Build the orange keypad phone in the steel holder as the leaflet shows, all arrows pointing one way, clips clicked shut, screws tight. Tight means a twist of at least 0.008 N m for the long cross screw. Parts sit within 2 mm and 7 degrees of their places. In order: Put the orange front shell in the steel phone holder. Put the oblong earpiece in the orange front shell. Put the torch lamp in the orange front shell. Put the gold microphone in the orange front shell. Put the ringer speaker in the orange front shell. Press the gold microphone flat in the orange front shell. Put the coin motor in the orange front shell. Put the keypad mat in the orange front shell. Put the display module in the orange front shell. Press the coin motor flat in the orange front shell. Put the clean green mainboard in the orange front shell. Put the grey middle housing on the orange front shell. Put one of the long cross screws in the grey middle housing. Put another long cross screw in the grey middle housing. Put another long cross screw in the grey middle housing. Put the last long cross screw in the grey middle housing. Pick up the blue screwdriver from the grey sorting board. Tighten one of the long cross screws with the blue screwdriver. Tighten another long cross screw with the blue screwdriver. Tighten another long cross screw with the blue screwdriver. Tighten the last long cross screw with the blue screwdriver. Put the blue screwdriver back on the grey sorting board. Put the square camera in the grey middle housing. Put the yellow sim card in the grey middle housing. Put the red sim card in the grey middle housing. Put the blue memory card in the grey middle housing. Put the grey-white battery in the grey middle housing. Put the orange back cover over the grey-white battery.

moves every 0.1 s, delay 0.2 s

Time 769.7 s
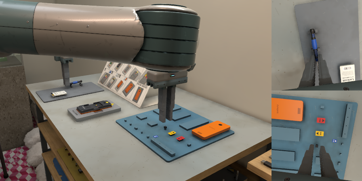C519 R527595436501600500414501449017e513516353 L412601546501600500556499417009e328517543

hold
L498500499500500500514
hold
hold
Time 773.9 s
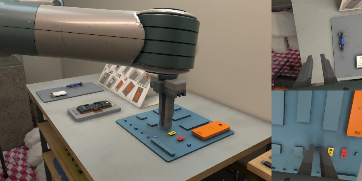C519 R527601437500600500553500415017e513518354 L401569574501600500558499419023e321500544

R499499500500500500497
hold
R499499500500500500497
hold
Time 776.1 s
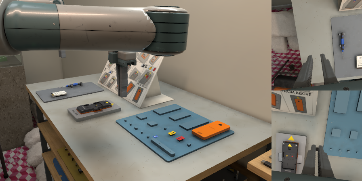C519 R487585469500600500554500416007e516516387 L401569574501600500558499419023e321500544

R462519530
R476525517
R488524508 L499499499
R496516502
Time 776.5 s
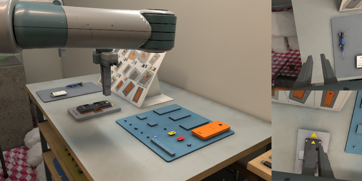C519 R470591482501600499555499416007e512519409 L401569574501600500558499419023e321500544

hold
R500501499
hold
hold
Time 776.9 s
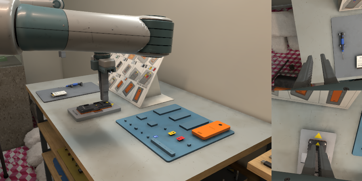C519 R469595483500600500555500416007e512522410 L401569574501600500558499419023e321500544

hold
hold
R499499499
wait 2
R499502499
R500504499
R500505499
R499504499
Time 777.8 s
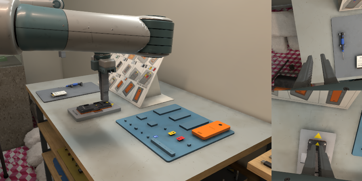C519 R470595482500600500555500416007e512522409 L401569574501600500558499419023e321500544

R499503499
R499502499
hold
hold
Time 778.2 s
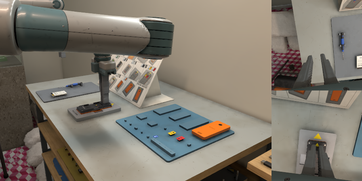C519 R470597482500600500555500416007e512523409 L401569574501600500558499419023e321500544

R499498500
R499495499
R499492500
R499492499
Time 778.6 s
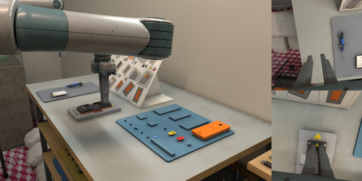C519 R470597482500600500555500416007e512523409 L401569574501600500558499419023e321500544

R499494500
hold
hold
hold
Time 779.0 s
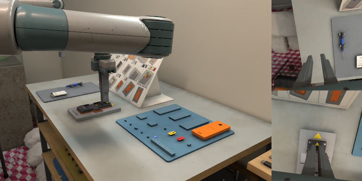C519 R470595482500600500555500416007e512522409 L401569574501600500558499419023e321500544

R499501499
R499503499500499500500
R499504499
R499504500
R499503500
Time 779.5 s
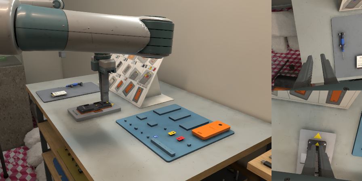C519 R470596482500600500555500417007e512523409 L401569574501600500558499419023e321500544

R499502499
R499501499
hold
hold
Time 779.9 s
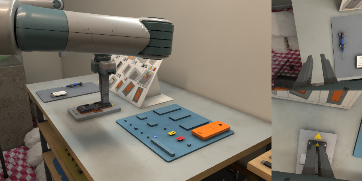C519 R470597482500600500555500417007e512523409 L401569574501600500558499419023e321500544

hold
R499499500501500500506
hold
R500499499
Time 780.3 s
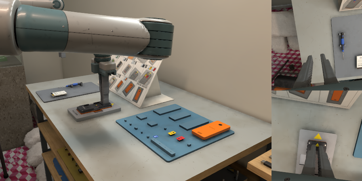C519 R470598482500600500555500417013e512523409 L401569574501600500558499419023e321500544

hold
R500498499
R499492499
R499486500
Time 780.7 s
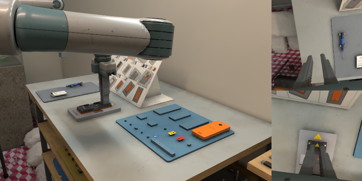C519 R470598482500600501555500417013e512523408 L401569574501600500558499419023e321500544

R502482502
R505483504
R505488503
hold
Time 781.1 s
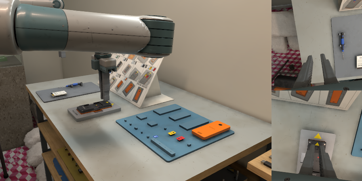C519 R471593483500600501555501417013e512521409 L401569574501600500558499419023e321500544

hold
hold
R503490496
R508482492
R518478482
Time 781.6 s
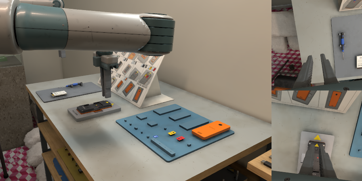C519 R472591483500600501555500417013e512520408 L401569574501600500558499419023e321500544

R527481473500500500503
R536487464
R541493459e507493451
R544497457
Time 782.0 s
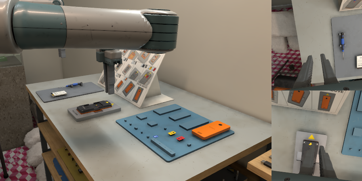C519 R477585479500600501555500417017e514517401 L401569574501600500558499419023e321500544

R545499456
R545499456
R545499456499500500504
R544498457
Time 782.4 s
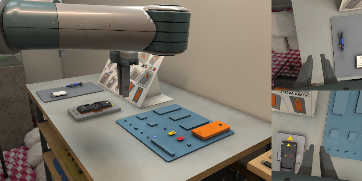C519 R494584462500600501555501417016e517515377 L401569574501600500558499419023e321500544

R544499457
R544499456
R544500456500500499503
R544503457
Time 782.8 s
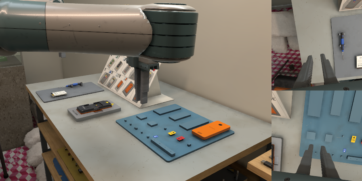C519 R509584449499600500555501417020e515515364 L401569574501600500558499419023e321500544

R542508459
R535517466
R526526474
R515529485
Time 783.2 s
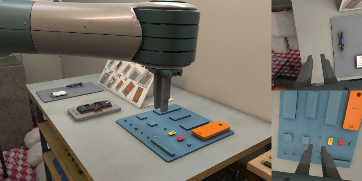C519 R526586433500600501555501417023e512515347 L401569574501600500558499419023e321500544

R506526492
R501516497
hold
hold
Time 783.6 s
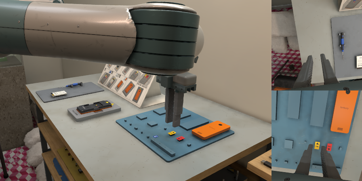C519 R532596427500600500556500417023e511516345 L401569574501600500558499419023e321500544

hold
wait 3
R498498501
hold
hold
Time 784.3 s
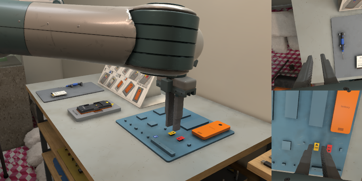C519 R532597427500600500555500417023e511516345 L401569574501600500558499419023e321500544

hold
R499506499
R499513499500501500500
R499517499
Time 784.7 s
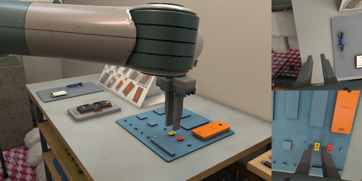C519 R532597428500600500555500417023e511516345 L401569574501600500558499419023e321500544

R499514500
R499508500
hold
hold
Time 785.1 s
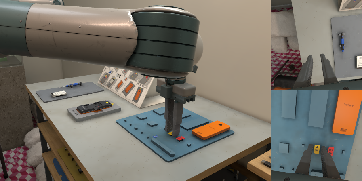C519 R532603428500600500555500416023e511517346 L401569574501600500558499419023e321500544

hold
R499499500500500500497
hold
R499499500500500500497
hold
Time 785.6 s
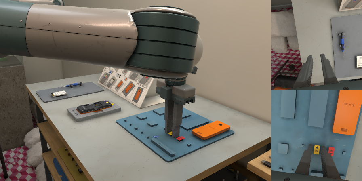C519 R532603428500600500555500416020e511517346 L401569574501600500558499419023e321500544

R498498499500500500497
hold
R499498499500500500497
R499499500
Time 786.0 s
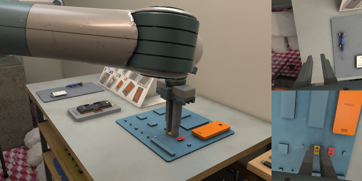C519 R532603428500600500555500416015e511517346 L401569574501600500558499419023e321500544

hold
R499499500500500500496
R499499500500500500509
hold
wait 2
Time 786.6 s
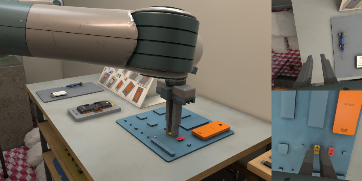C519 R532603428500600500555500416014e511517346 L401569574501600500558499419023e321500544

hold
R498487500
R496474502e501494500
R488461507e502491504
R478457514
R465463524
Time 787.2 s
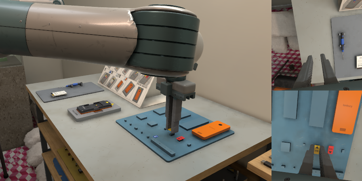C519 R531596428500600501555501416015e511516346 L402569574500600500558499419023e321500544

R455474532
R447487538
R444494540
R443498540e509503548
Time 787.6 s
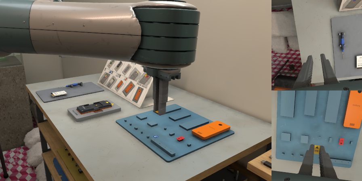C519 R517586438500600500555500416015e513515353 L401569574501600500558499419023e321500544

R443498540e508502550
R443498540e506501555
R443499540e504503557
R443499540e501504561
